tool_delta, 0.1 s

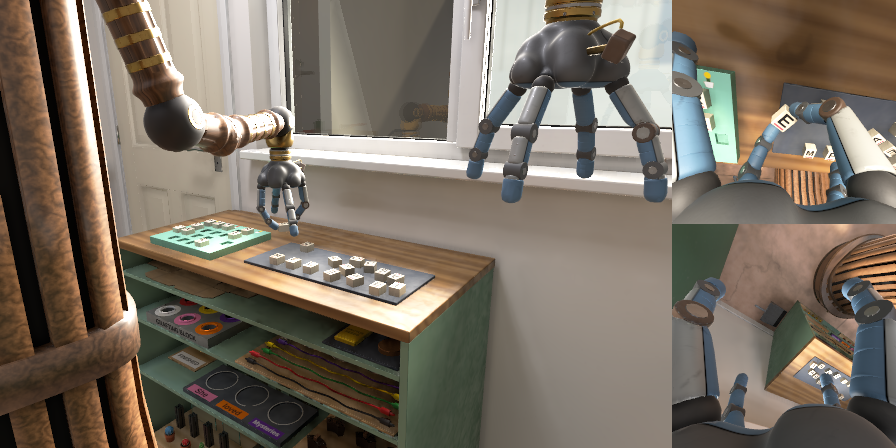R 274 99 577, 0 100 0, -69 0 73, 195, tips 0 -110 179, 109 0 179, 0 109 179, -109 0 179. L -154 342 1267, 0 100 -1, 95 0 31, 28, tips 0 24 179, 136 0 166, 0 -24 179, -136 0 166. Base. Camera 419, 0 26 96, 100 1 0

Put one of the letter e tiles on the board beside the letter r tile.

R500500500500500500500 L552461498500501475485t500497499i500500500m500504498r500500500 B500500500
